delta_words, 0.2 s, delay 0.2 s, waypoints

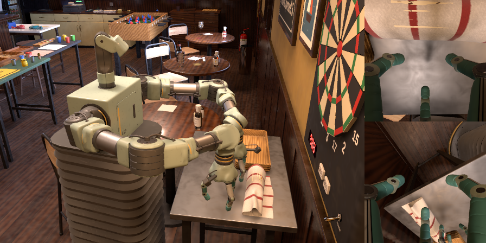R 129 726 918, 0 100 0, -32 0 95, 80, tips 0 -48 147, 42 24 147, -42 24 147. L 220 807 1189, 6 100 -1, 31 -3 -95, 80, tips 0 48 146, 42 -25 146, -42 -24 146. Base. Camera 876, 0 43 90, 100 1 0

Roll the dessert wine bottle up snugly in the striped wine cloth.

R right 0 tipaway 0 open 1t500500500i499500500m500500500 L left 2 down 48 tipaway 0 open 1t500500500i500500500m500500500 B500500500
